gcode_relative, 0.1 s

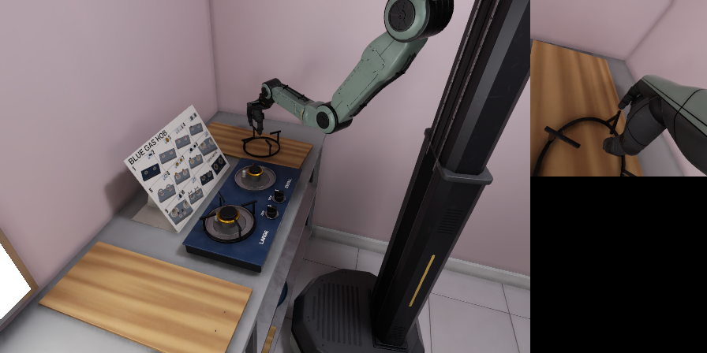R 551 -480 84, 0 0 -100, 58 -81 0, 46, tips 19 12 149, 20 100 150, 8 52 89, -13 48 80. Base. Camera 293 899 865, 12 -79 -61, -99 -16 1

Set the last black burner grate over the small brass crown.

G91 G1 X0.0 Y0.0 Z0.0 A0.0 B0.0 C0.0 S45.0
M100 (thumb) 0.0 1.0 0.0
M100 (index) 0.0 -1.3 0.0
